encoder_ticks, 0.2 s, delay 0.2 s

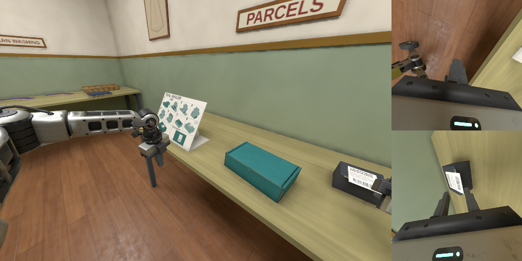R joints 107 64 -124 108 -153 59 6, 568 -391 133, 78 -34 -53, -48 22 -85, 35. L joints 101 62 -108 97 -88 76 -69, 473 326 86, 10 -2 -99, 97 -24 10, 0. Torso joints 339. Base. Camera 125 33 462, 83 32 -46, 36 -93 0
3265,2782,631,3279,307,2716,2116,35,3197,2750,818,3153,1047,2907,1261,0,339,0,0,2048

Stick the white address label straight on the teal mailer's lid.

3291,2783,621,3284,325,2718,2105,35,3220,2750,807,3154,1059,2916,1260,0,313,0,0,2048
